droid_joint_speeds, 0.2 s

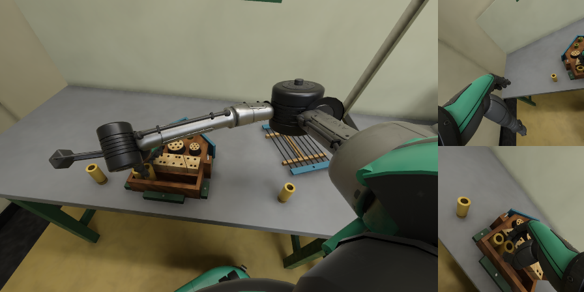R joints 80 26 -89 114 39 -98 99, 446 -9 99, -1 -2 -100, 97 -24 -1, 23, tips 16 29 124, 24 67 125, 6 65 125, -10 43 56, -22 41 51. L joints 108 85 -62 117 94 -91 24, 410 331 396, 0 0 -100, -99 16 0, 96, tips 15 12 123, 21 -106 124, 4 -106 125, -13 -107 122, -28 -104 102. Torso joints 272. Base. Head -28 43. Camera 114 -39 505, 58 -34 -74, -46 -88 4

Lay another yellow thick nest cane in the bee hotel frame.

[0.00, 0.00, 0.00, 0.00, 0.00, 0.00, 0.00, 0.79, -0.003, -0.046, 0.010, 0.005, 0.026, 0.005, 0.000, 0.019, 0.007, 0.000, 0.000, 0.000, 0.000, 0.000, 0.000, 0.00, 0.00, 0.00, 0.00, 0.00, 0.00, 0.00, 0.00, 0.000, 0.000, 0.000, 0.000, 0.000, 0.000, 0.000, 0.000, 0.000, 0.000, 0.000, 0.000, 0.000, 0.000, 0.000, 0.000, 0.000, 0.000, 0.00, 0.00, 0.00]
